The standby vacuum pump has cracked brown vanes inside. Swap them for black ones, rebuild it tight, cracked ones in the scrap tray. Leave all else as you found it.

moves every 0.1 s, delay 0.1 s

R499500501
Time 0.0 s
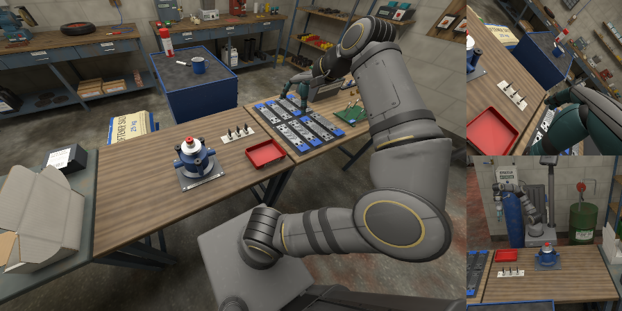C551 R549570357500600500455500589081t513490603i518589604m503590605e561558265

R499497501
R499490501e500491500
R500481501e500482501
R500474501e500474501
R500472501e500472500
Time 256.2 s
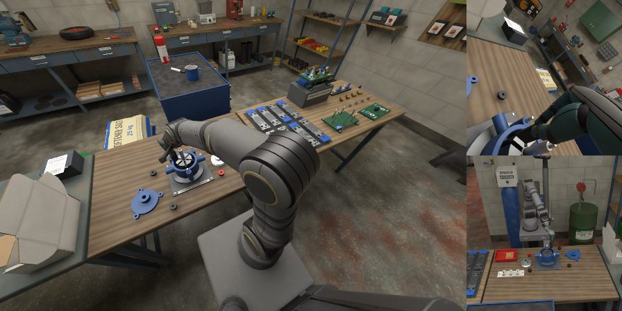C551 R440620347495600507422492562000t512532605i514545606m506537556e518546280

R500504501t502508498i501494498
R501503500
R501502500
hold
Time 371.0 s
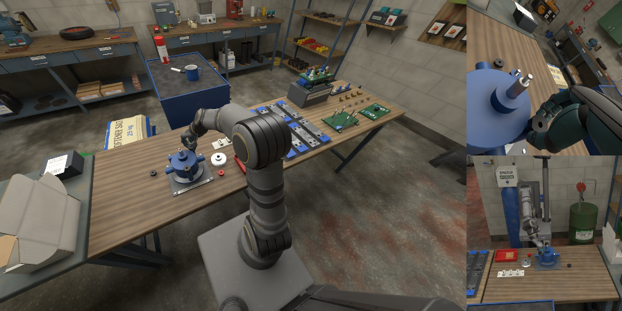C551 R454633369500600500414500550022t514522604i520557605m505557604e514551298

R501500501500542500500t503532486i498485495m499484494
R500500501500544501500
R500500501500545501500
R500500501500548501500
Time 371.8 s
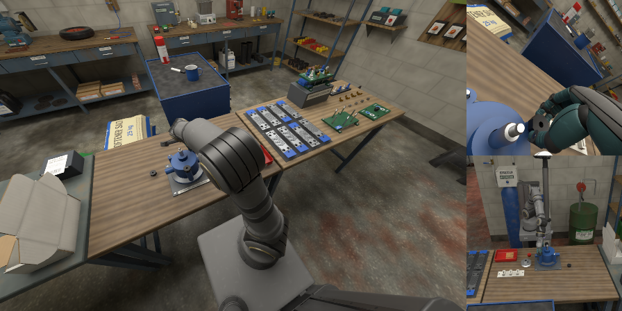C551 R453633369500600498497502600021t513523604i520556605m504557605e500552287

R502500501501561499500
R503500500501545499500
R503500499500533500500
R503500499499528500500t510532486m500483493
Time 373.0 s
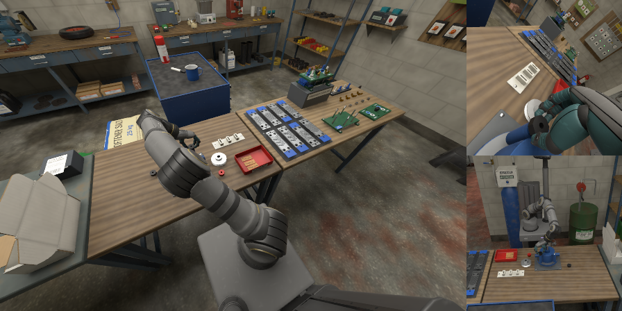C551 R454633369501600501592499539020t508523604i522554605m504557605e477571294

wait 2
Rt508517495i497493498m501491497
Rt499500500i500499500m500499500
Rt499499500i500501500m500501500
Rt500499500i500502500m500502500
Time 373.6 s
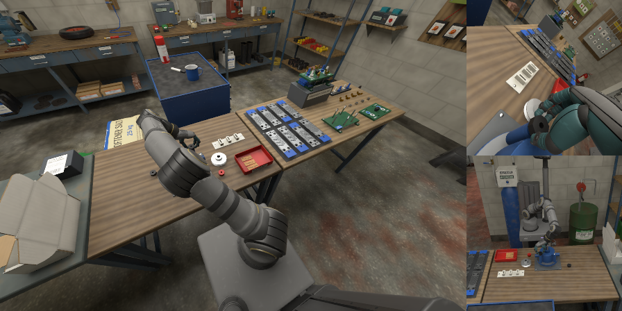C551 R454633369501600501593499537021t508523604i522554605m504558605e477572294

Rt501499500i500502500m500503500
Ri500502500m500503500
Rt502492500i499509500m500508500
Rt504491500i498510500m501506500
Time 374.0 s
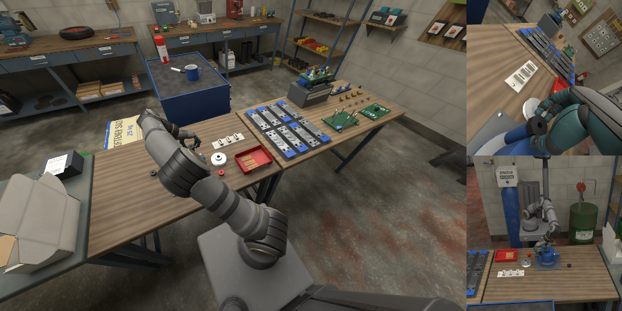C551 R454632369501600501593499536027t508519604i523557605m504560605e476572295

Rt504493500i498506500m501503500
Rt503498500m501500500
Rm501500500
hold
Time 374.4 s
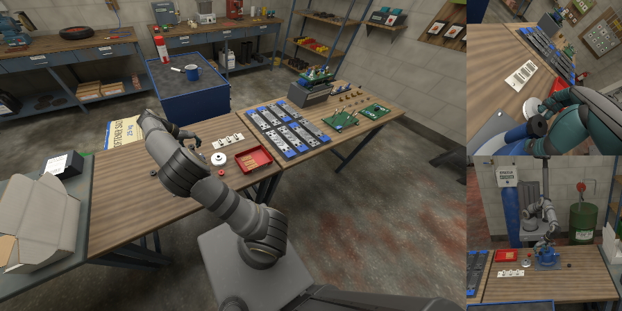C551 R454633369500600500593499536041t512512604i521566605m505566605e476572295

R500494500t500501500
R500483500500499500500
R491476497500491500500
R478477492499479500500
R460487486499463500500
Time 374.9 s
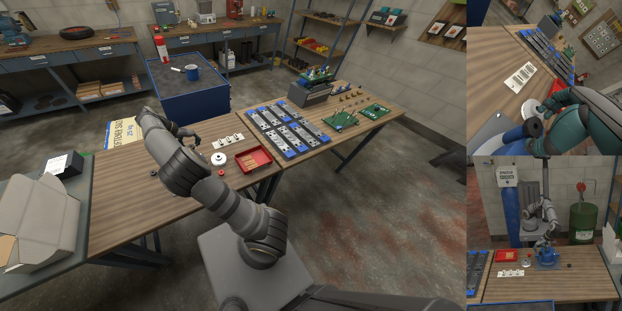C551 R453629368500600500593499538040t512513604i520566605m505566605e477571294

R445501481500450500500
R435513477500441500500
R431523475500438500500
R432530475500438501500
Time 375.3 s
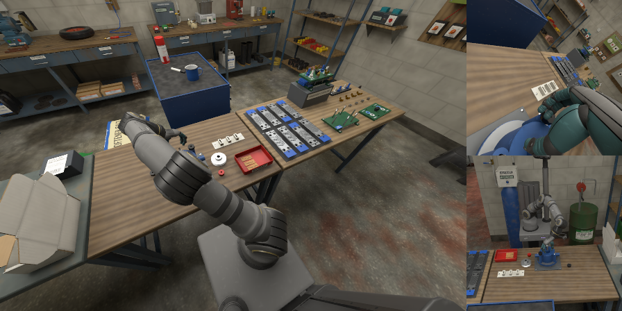C551 R438627363501600500564500577040t512513604i520566605m505566605e478567288

R434537475500439501500
R439541477500444501500
R447543480500451501500
R460541485500463501500
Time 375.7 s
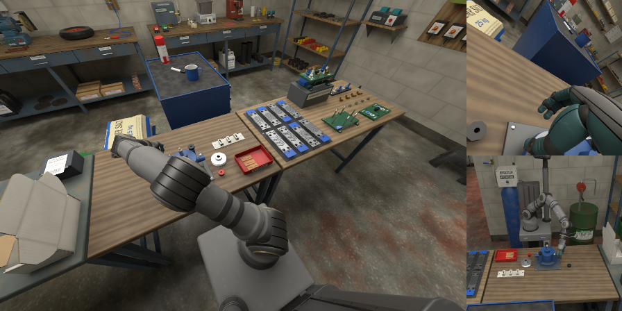C551 R416638355501600500501500600040t512513604i520565605m505566605e478566285

R475535491500476501500
R487526496500487501500
R495515499
hold
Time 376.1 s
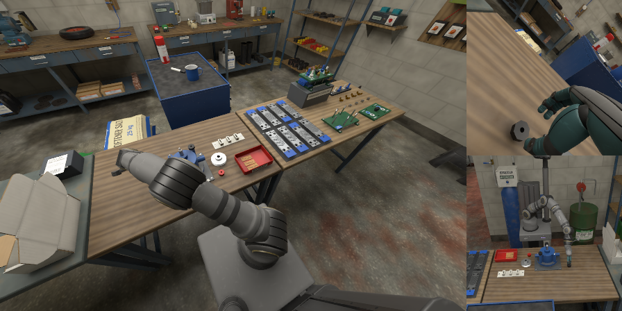C551 R405650351501600501468500595040t512513604i520565605m505566605e475570287

hold
hold
hold
R500509500
R500518500
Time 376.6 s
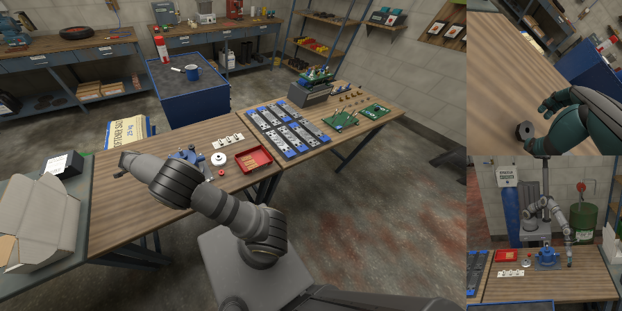C551 R405652351500600500466500594040t512513604i520565605m505566605e475571287

R500522500499501500500
R501520501t500503500i500497500m500497500
R501513501t500505500i500495500m500495500
R501508501m500495500
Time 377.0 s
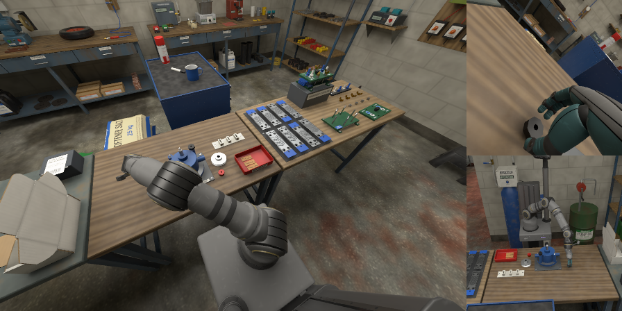C551 R404658351500600500467500594039t512513604i520565605m505565605e473574287

Rt500504500i500495500m500495500
Rt500504500i500496500m500495500
Ri500496500m500495500
Rt500504500i500496500m500495500
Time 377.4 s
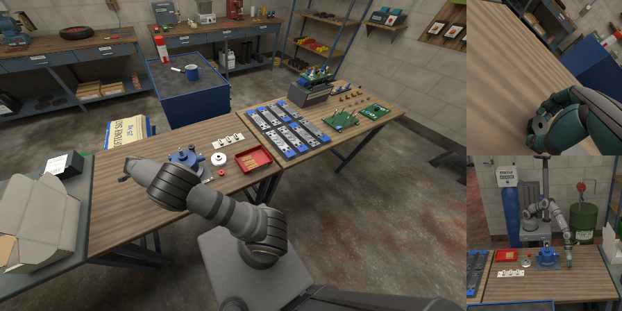C551 R404660351500600500467500594028t513518604i520559605m505559606e472575288

Rt500499500i500496500m500500499
Ri499495500
Rt500506499i499499500m500496499
Rt501514497i499497499m500493498
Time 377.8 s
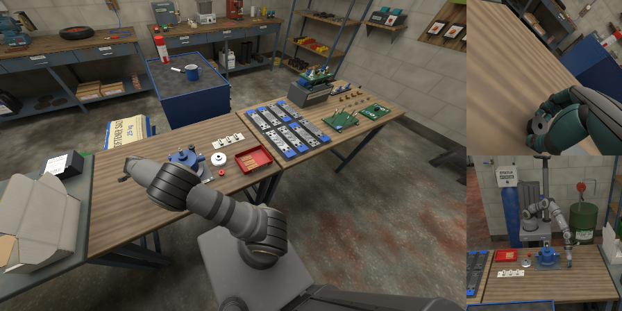C551 R404660351500600500467500594027t512517605i521555605m505558605e472575288

R501496500t501511498m500494499
R501489500t501510498i499496499m500494498
R501484500m500493498
R501482501t500511498i499495499m500492498
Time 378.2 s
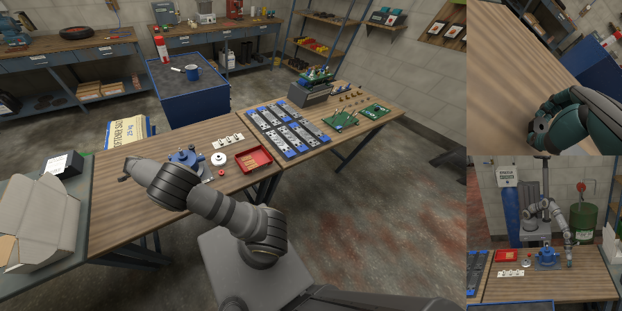C551 R404659351500600500467500594023t513520604i520554605m505557605e472574287

R501486501
R501491501
hold
hold
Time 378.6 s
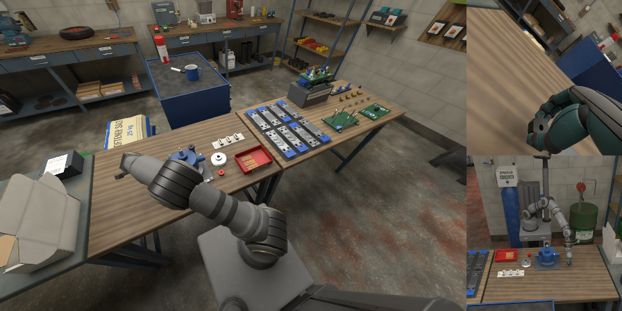C551 R404654351500600500467500594022t513520605i519554605m505556606e474572287

hold
R505487501
R511474503500499500500
R523458505500494500500
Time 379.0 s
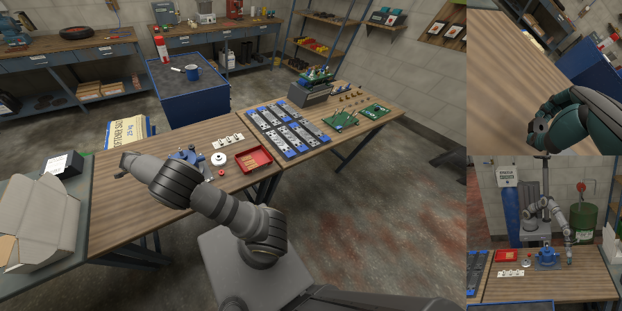C551 R405652351500600500467500594022t513520605i519554605m505556606e474571287

R532449507500486500500
R534452507500471500500
R531460507500456499500t500513497m499492497
R526469506501446499500t500515496i500495498m499491496
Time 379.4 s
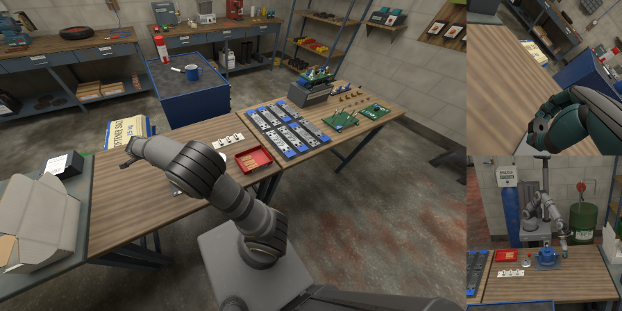C551 R414638353500600499449501586022t513520605i519554605m505556606e486561289

R522473506502442500500t500516496m500490496
R519476505502440501500m500490496
R518478505501437501500
R517480505501434502500
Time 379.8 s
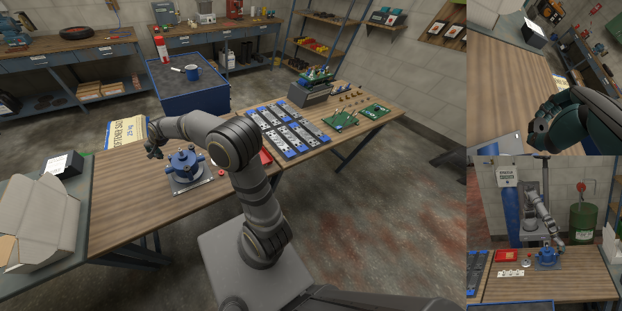C551 R421631354503600501412502547022t512520605i520553605m505556605e503555300

R516482505500432503500
R516485505499431503500
R516489505499431503500
R517494506499432502500
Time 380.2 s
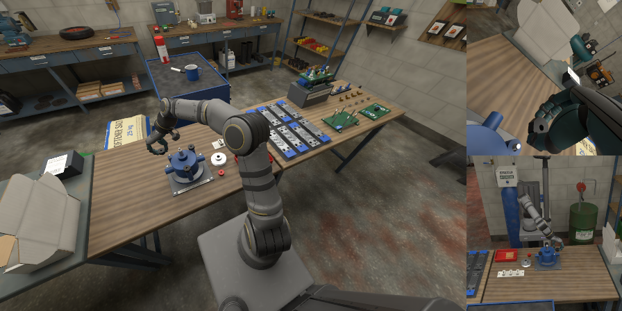C551 R426625355500600503406501465022t512520605i520553605m505556605e510562315

R516501505499433501500
R514508504499444501500
R510516502499461500500
R507516501499478500500
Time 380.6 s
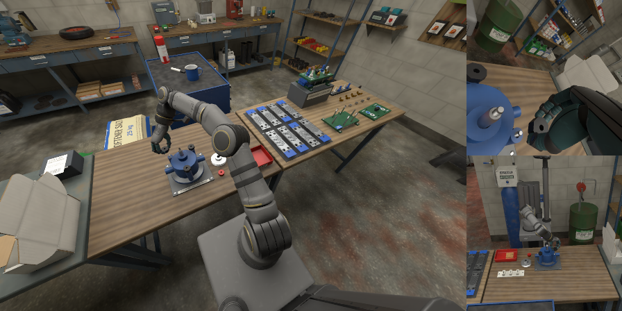C551 R431624356495600502451499413022t512520605i520553605m505556605e501579326

R504511500
R502505500t500511497i500499500m500492497
hold
hold
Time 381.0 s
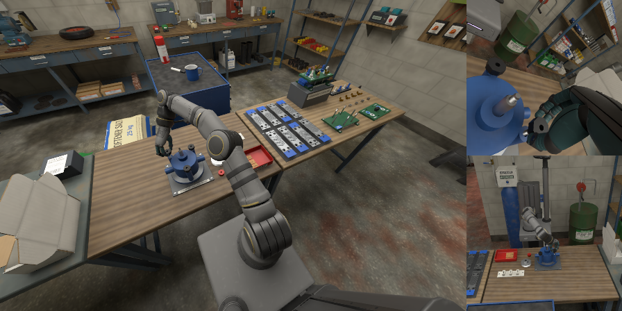C551 R432628357495600501463499407022t512520605i520553605m505556605e496585327

hold
R501501500500500499500
R501502500
R501504500t501512497i499497499
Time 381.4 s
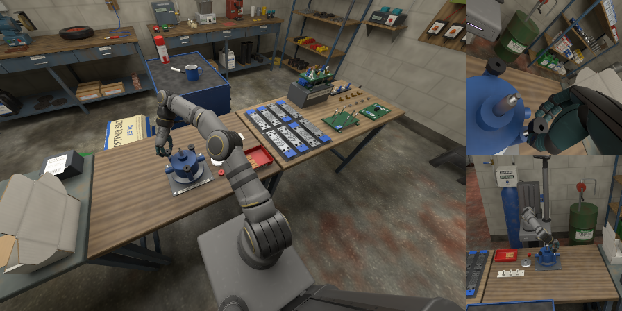C551 R432628357496600500463499407022t512520604i520554605m505556605e496585327

R501505500
R501506500t501513497m500491496
R500506501t500513497
R500505501
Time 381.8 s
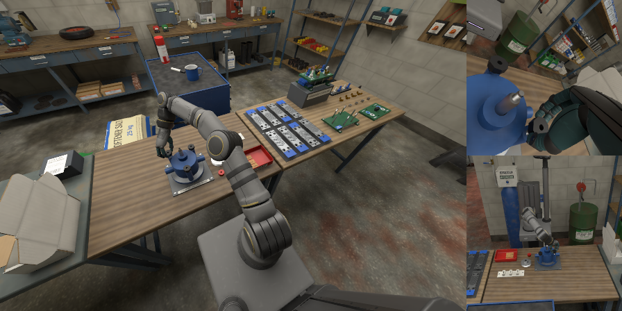C551 R432630356496600500463499407022t513520604i520554605m506556605e496586327

R500504500500504500500
R500502500500520500500
R499501499500540500500
R498501499500557500500t500515496m499490496
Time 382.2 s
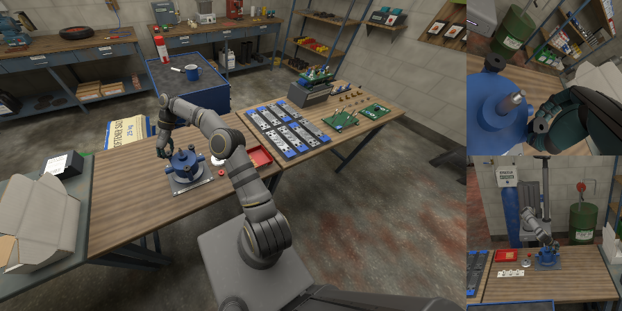C551 R432631357496600501453499412022t513520604i520554605m506556605e498584327

R498501499500568500500t500513497m499491497
R498501499499574500500t500512498i500498500m499492497
R498501500500576501500t500513497
R498502501500574501500t500515497m499492497
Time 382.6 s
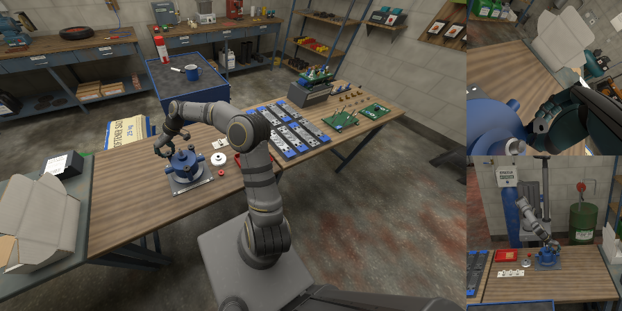C551 R431631356499600503410500457022t513519604i520553605m506555605e511566320

R499502502500569500500t501517495i499498499m499491496
R499502502500565501500t502517495i499497499
R499501502501560501500m500489496
R499501502501556501500t502515496
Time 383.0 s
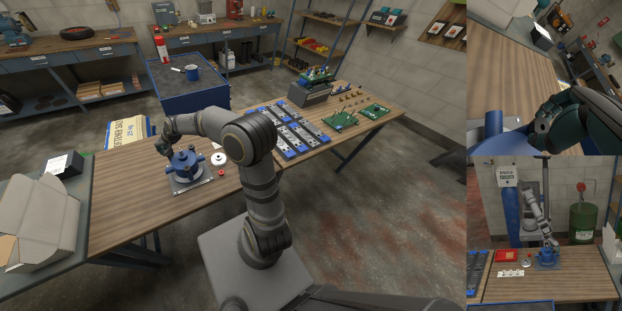C551 R430632357502600503410501543021t512521604i520554605m505556605e510554302

R499501502501555501500
R499501503501559500500
R499500504501565500500
R500500504502571499500
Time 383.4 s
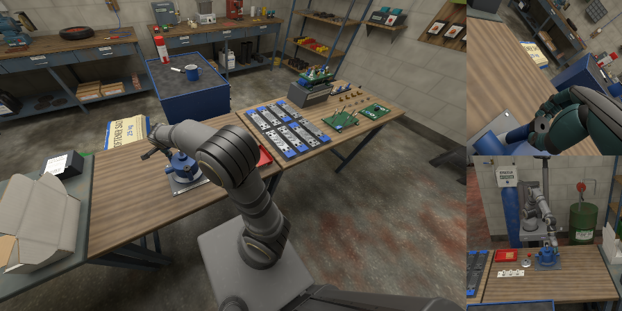C551 R430632357502600500446501584021t512521604i520554605m505557605e500552290

R501500504503575498500
R501500504503577498500
R502499503502576498500t500512497m500492497
R502499502501572498500t500505499i500499500m500498499
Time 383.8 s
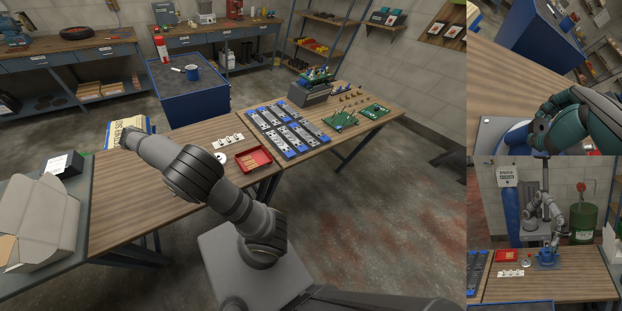C551 R430632359502600499535500594022t513520604i520553605m505555605e485561287

R502499501500567498500t500501500i500502500m500501500
R502500499500552499500t501500500i500503500m500502500
R502500496501530501500t502500500i500504500m500502500
R502501494502501502500t502499500i500504500m500503500
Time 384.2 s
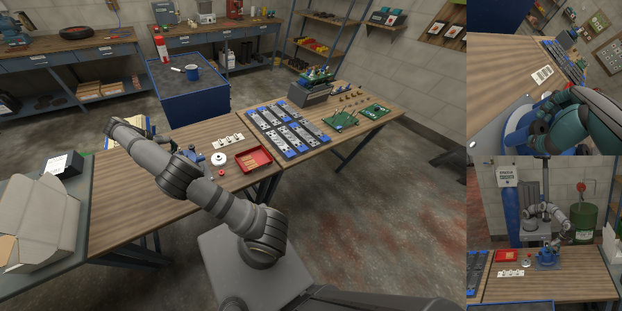C551 R431631359501600498587500549026t511518604i520555605m505557605e472579296

R502500495502473501500t501496500i500508501m500506500
R502500497501451500500t500495500i500508501m500507500
R501499499500437500500t500497500i500506500m500505500
R501500499500431500500m500502500
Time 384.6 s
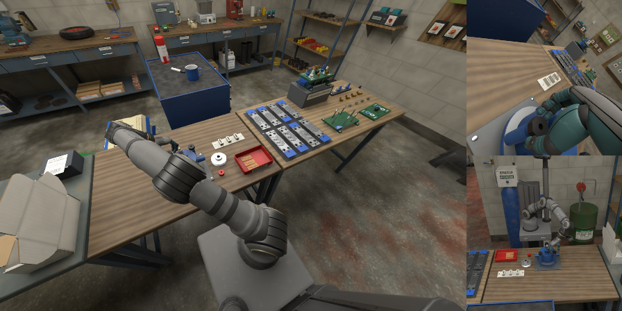C551 R431631358500600500576500565035t513515604i520562606m505563605e475572291

R501500498500429500500
R500501498500429500500
R500501498500429500500
R500501499500432500500
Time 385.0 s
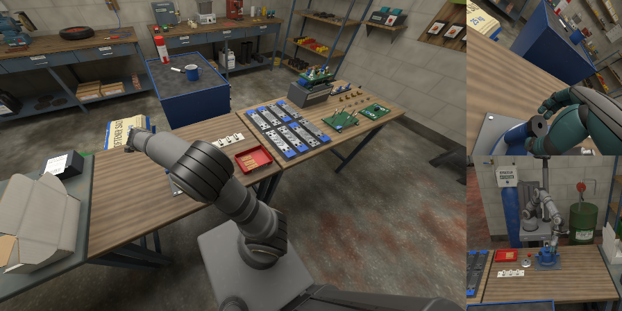C551 R431632358500600499498501600038t513514604i520564605m505565605e489557286

R501500500501437501500
R501499502501441501500
R501498503501444501500
R501498503500444501500
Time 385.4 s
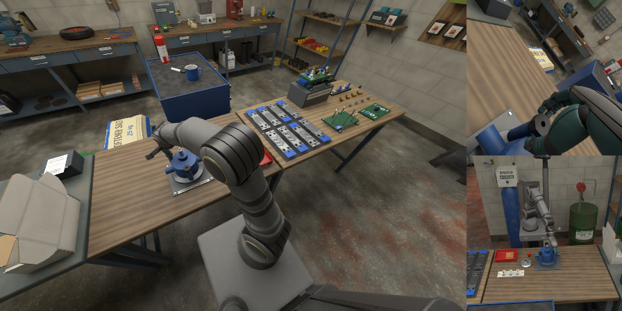C551 R431632357502600499432502574038t513514604i520564605m505565605e502552291

R500497503499442502500
R499497502499437502500
R499496502498432503500
R499497502498429503500
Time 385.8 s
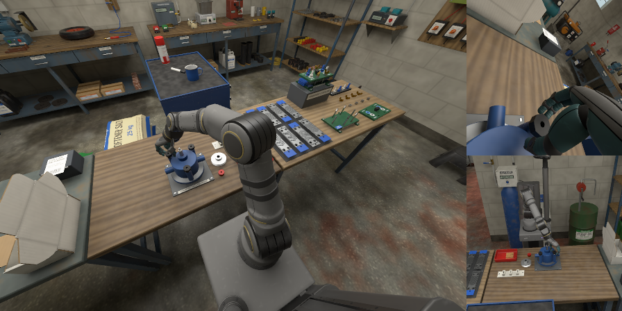C551 R431632357503600501403503526038t513514604i520564605m505565605e510555304

R500497502498429502500t500506500i500496500m500495500
R501499502498429502500
R502500501498439501500i500496500m500495500
R503501501498460500500t500499500i500496500m500495500
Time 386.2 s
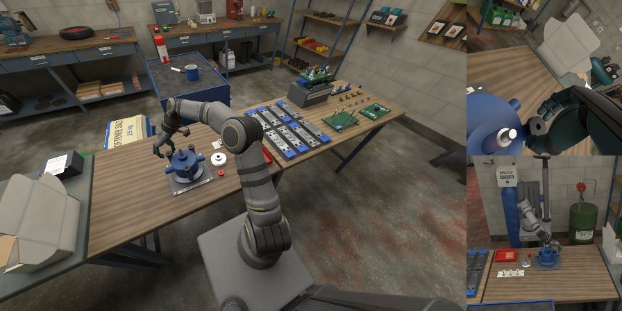C551 R430631357500600501420501440031t513517605i520561605m505561605e508569321

Rt500499500i500496500m500495500
R502501500i500496500m500495500
Ri500496500m500495500
Ri500496500m500501500
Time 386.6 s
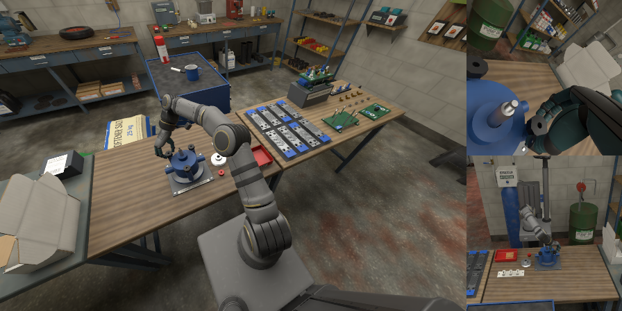C551 R431631357500600500437500422027t513517605i520557605m505556605e501579326

R501500501500503500500t500503500i500499500m500499500
R501500501500520500500t500510498i500497499m500496498
R500501501501542500500t501515497i499495498m500492497
R501501501501559500500t501511498m500494498
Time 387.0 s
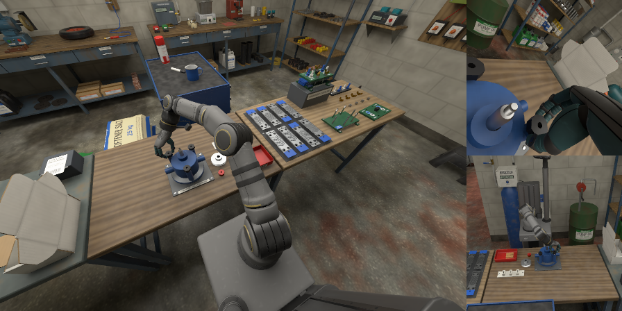C551 R431632357501600500429500429024t513519604i520556605m506556605e503577326

R501501501500568500500
R501501501500571501500t501511498
R502501501500571501500t501513497i499495499m499494498
R502501501500567500500t502515497m499493498
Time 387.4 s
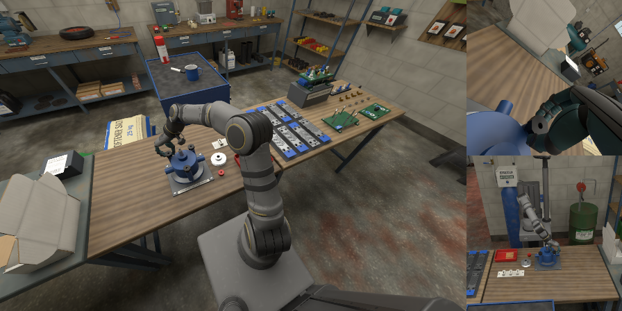C551 R430632357501600500400501496024t512519604i520555605m506555605e511561314

R502501501500563500500t502515496i499494498m499492497
R501501501501559501500i499493498
R501501500501556501500
R501500500501555501500
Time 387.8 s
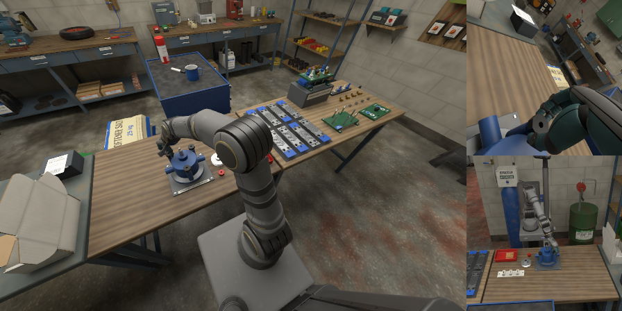C551 R431632358501600499422502562023t513521604i520556605m505556605e507553298

R501500500500559500500
R501500501501564500500
R500500501502569499500
R500500501503571498500
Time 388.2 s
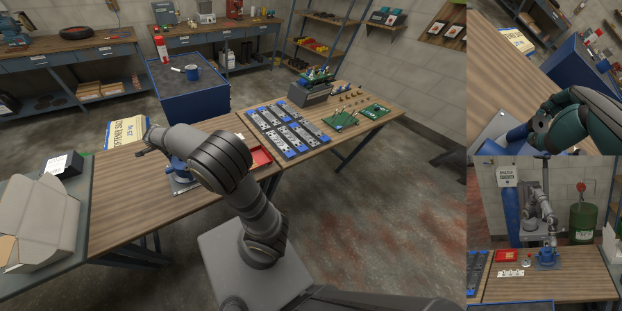C551 R431632357499600497477503597023t513521604i520556605m505556605e497553288

R501499500502572498500
R501499500501572498500t501512498i499494499m500493498
R500499499501571498500t501506499i500498499m500497499
R500499499500569499500t500501500i500501500m500501500
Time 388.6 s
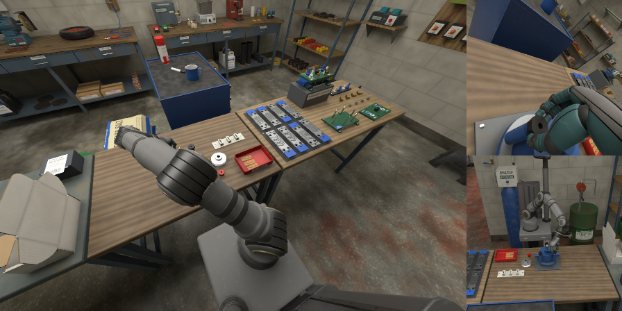C551 R431632358499600499555501584023t512519604i520555605m505555605e482563287

R500499498500551499500t501500500i500502500m500502500
R501500498500526499500t501499500i500503501m500502500
R501500498500493499500t501498499i500503500m500502499
R500500499500466499500t501496500i500506500m500504500
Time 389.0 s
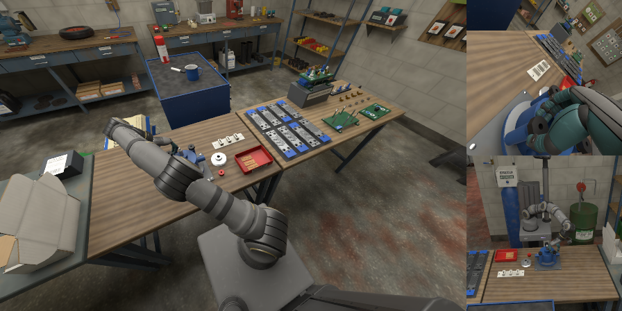C551 R431632358499600501589500546028t512518604i520557605m505558605e472579295

R500499499500446499500t500496500i500506500m500507500
R501499500500436499500m500505500
R501499499500431500500i500503500
R501500499500430500500
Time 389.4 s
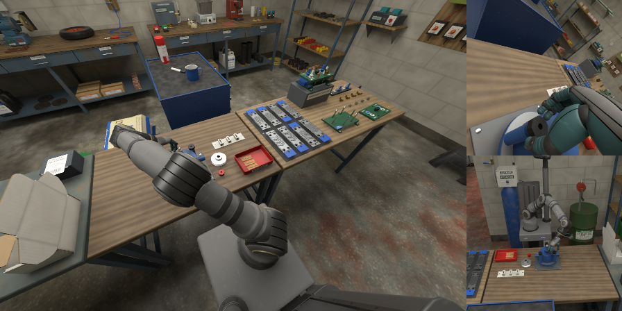C551 R431631358500600500550500587037t513514604i520563605m505564605e478567287

R500501499500430500500
R500501499500430500500
R500500499500434500500
R501499500500439501500
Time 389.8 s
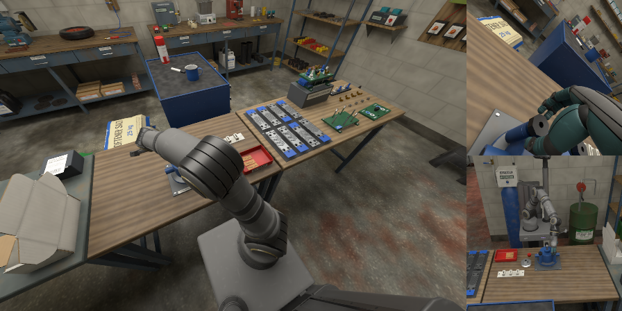C551 R431632357501600499474501596038t513514604i520564605m505564605e493555286

R501498501500443501500
R501498503501445501500
R500497503500444502500
R499497503500441502500
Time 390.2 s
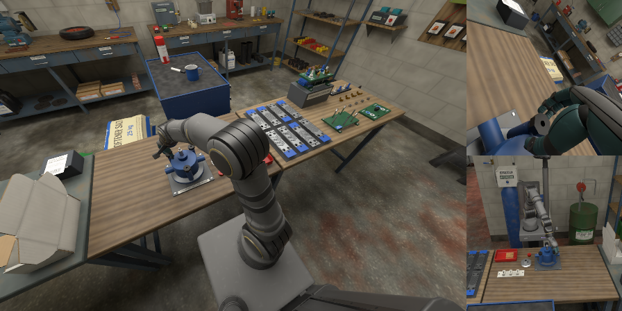C551 R431632357503600500420502561038t513514604i520564605m505564605e505552294

R499497502499436503500
R499496502498432503500
R499497501498430502500t500502500m500499500
R500497501498430502500t500505500i500496500m500495500
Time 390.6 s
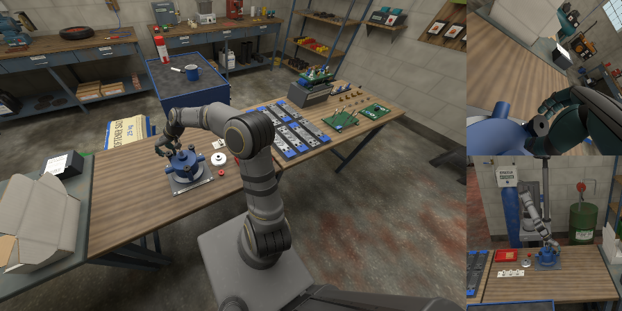C551 R431632357502600501400502494038t513514604i520564605m505564605e511558309

R501499501498430501500t500505500
R503500502498446501500t500505500i500496500m500495500
R503501501499467500500t500499500i500496500m500495500
Ri500496500m500495500
